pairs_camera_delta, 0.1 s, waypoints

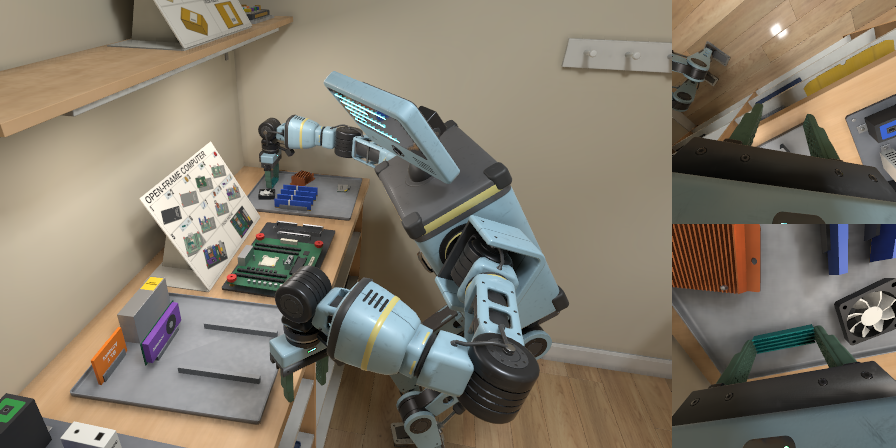R -249 -172 1836, -2 87 50, -20 49 -85, 81. L -56 292 846, -2 87 49, -82 27 -51, 58. Base. Camera 786, 2 -87 -50

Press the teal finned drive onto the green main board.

R: position x=+0 y=+0 z=+0 rotation rx=-0.4 ry=+0.7 rz=+0.2 grip=-12 | L: position x=+0 y=+0 z=+0 | base forward=+0 left=+0 turn_left=+0.0
